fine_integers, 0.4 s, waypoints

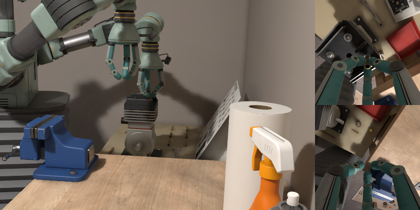R 399 -216 348, 0 0 -100, -25 -97 0, 16, tips 0 -16 147, 14 9 147, -14 8 146. L 506 -15 253, 1 1 -100, 90 -43 1, 7, tips 0 11 145, 10 -5 145, -10 -6 145. Base. Camera 314 -1334 494, 16 97 -21, 99 -16 3
39948,-21636,34834,-31120,4030,65,1637,0,-1633,14661,1402,866,14667,-1363,786,14634,50610,-1494,25315,26526,16823,171,690,0,1107,14544,1025,-533,14534,-1029,-563,14517,0,0,0

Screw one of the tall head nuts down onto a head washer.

39947,-21611,34858,-31123,4026,63,1624,0,-1639,14660,1397,871,14666,-1379,782,14631,50453,-1516,25087,31404,583,104,0,0,-588,13546,-874,676,13233,921,453,13237,-12,-12,3
